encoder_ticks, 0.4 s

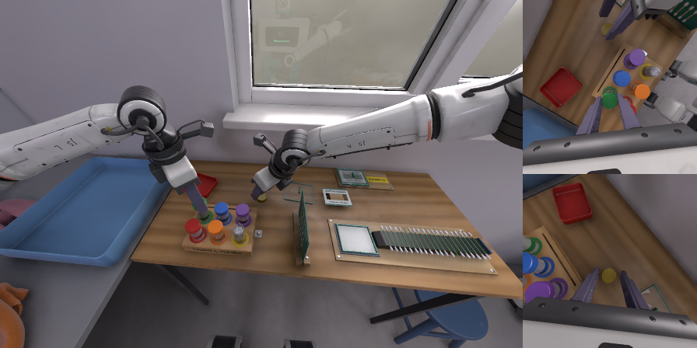R joints 107 13 -124 94 -90 39 38, 528 21 41, 30 29 -91, 70 -71 0, 50. L joints 81 49 -74 114 -93 96 13, 425 185 109, 5 -7 -100, -78 -62 0, 36. Torso joints 276. Base. Camera 152 4 488, 72 3 -70, 5 -100 0
3266,2200,637,3112,1022,2492,2475,50,2966,2600,1210,3348,991,3141,2196,36,276,0,0,2048

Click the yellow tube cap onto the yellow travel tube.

3240,2192,621,3104,988,2472,2498,29,2945,2605,1199,3352,969,3121,2193,26,276,0,0,2048
